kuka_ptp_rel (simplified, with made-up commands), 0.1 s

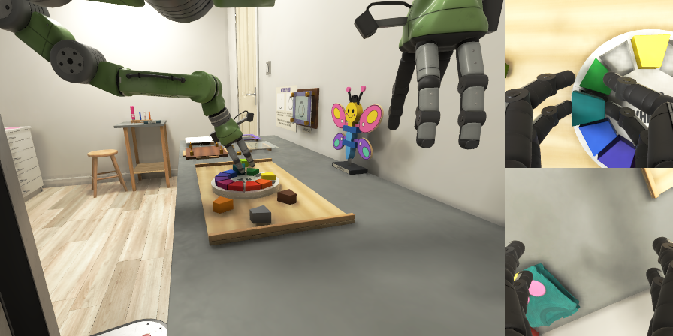R joints 25 7 63 40 56 -142 -18, 524 -408 218, 0 0 -100, 66 75 0, 126, tips 18 -74 147, 18 74 147, -18 74 147, -18 -74 147. L joints -19 -41 76 50 7 -71 121, 494 102 60, 46 4 -89, -18 -97 -14, 28, tips 18 22 146, 18 -22 146, -18 -24 147, -18 24 147. Torso joints 745. Base. Camera 195 -614 258, 40 88 -27, 91 -42 -2

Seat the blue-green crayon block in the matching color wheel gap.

L: PTP_REL {A1 -0.61, A2 0.11, A3 -0.01, A4 -0.13, A5 -0.24, A6 -0.15, A7 0.74}
L: GRIP(28.2)
